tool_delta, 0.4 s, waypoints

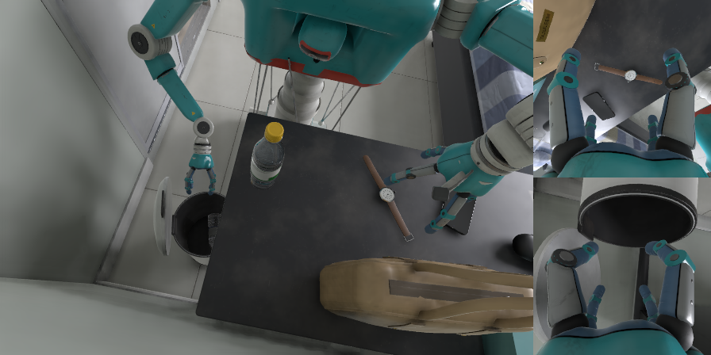R -131 906 339, -3 58 -81, 77 -51 -39, 84, tips 0 -49 123, 48 0 124, 0 49 123, -48 0 123. L 342 419 173, 0 100 1, -98 0 18, 126, tips 0 73 123, 73 0 123, 0 -73 123, -73 0 123. Camera 1348, 10 91 40, 99 -11 0

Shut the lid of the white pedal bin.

R469491445479474497502t500499500i501500500m500501500r499500500 L500500500
